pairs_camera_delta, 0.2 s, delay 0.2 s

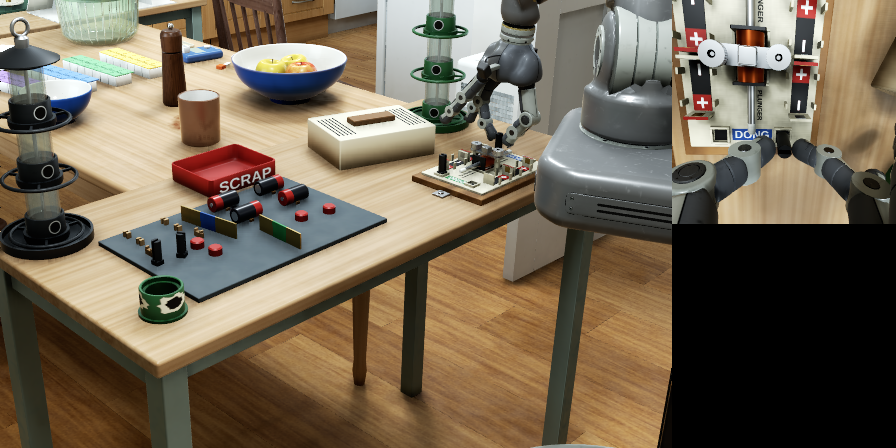R 306 -171 1774, -8 88 46, -70 -38 61, 15, tips 0 -20 175, 30 108 170, 0 18 178, -30 94 177. Base. Camera 1403, 1 -91 -42

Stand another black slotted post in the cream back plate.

position x=+0 y=+0 z=+0 rotation rx=+0.1 ry=+0.0 rz=+0.0 grip=+6 thumb thumb_x=+0 thumb_y=-3 thumb_z=+0 index index_x=+0 index_y=+13 index_z=-10 middle middle_x=+0 middle_y=+3 middle_z=+0 ring ring_x=+0 ring_y=+22 ring_z=-13 | base forward=+0 left=+0 turn_left=+0.0
